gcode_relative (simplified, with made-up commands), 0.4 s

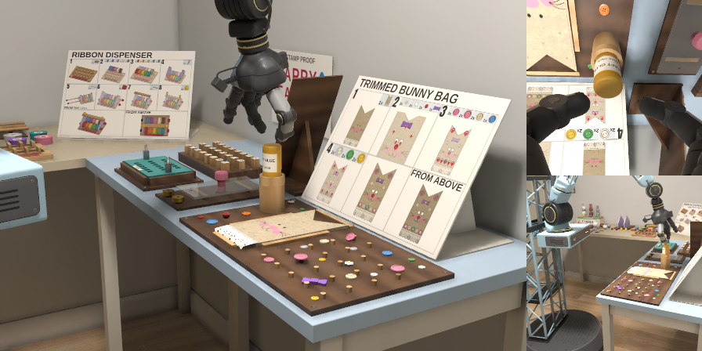R 703 -3 159, 28 3 -96, 19 98 8, 54, tips 0 -39 162, 30 125 157, 0 38 164, -30 125 157. Base. Camera -202 -1001 426, 64 72 -26, 75 -66 0

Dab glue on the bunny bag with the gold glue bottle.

G91 G1 X1.6 Y-4.5 Z-39.1 A0.0 B0.0 C0.0 S54.1
